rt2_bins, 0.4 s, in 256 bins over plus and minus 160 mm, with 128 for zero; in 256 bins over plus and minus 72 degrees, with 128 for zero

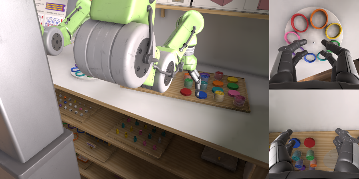R 452 -185 857, 0 0 -100, -17 99 0, 119, tips 18 -68 147, 18 67 147, -18 67 147, -18 -67 147. L 472 307 856, 0 0 -100, -57 -82 0, 39, tips 18 27 146, 18 -27 146, -18 -27 146, -18 27 146. Base. Camera -256 -385 1277, 74 43 -52, 51 -86 1

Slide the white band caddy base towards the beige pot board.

0 127 130 117 128 128 128 13 128 128 128 128 128 128 128 128 128 128 128 128 128 129 116 128 128 128 175 128 128 128 128 128 128 128 128 128 128 128 128 128 128 128
